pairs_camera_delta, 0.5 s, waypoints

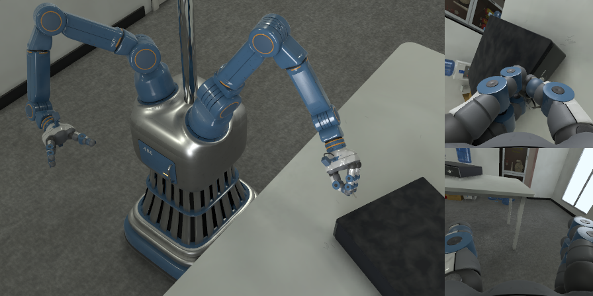R -489 7 1977, 61 63 -48, -79 39 -48, 115, tips 0 -72 116, 15 70 117, -15 70 117. L 377 115 1808, 31 94 -16, -71 34 61, 0, tips 0 14 116, 16 0 116, -18 4 113. Camera 1561, -1 -67 -74

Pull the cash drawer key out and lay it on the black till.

R: position x=+0 y=+0 z=+0 | L: position x=+37 y=+21 z=-49 rotation rx=+10.6 ry=-11.7 rz=+4.7 thumb thumb_x=+0 thumb_y=-2 thumb_z=-1 index index_x=+0 index_y=+1 index_z=-1 middle middle_x=+3 middle_y=+1 middle_z=+0
